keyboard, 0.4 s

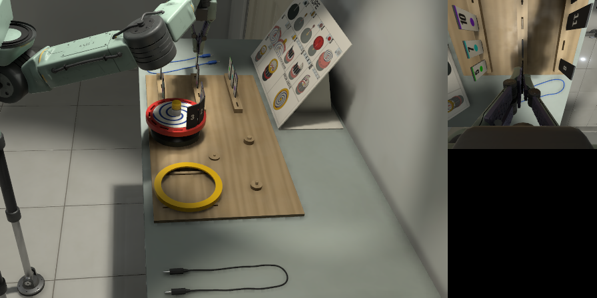R -15 695 1372, 0 100 0, -99 0 -13, 2. Base. Camera 826, 5 61 79, 100 -9 0

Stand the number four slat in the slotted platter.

> a6 r68 s65 e17 x2
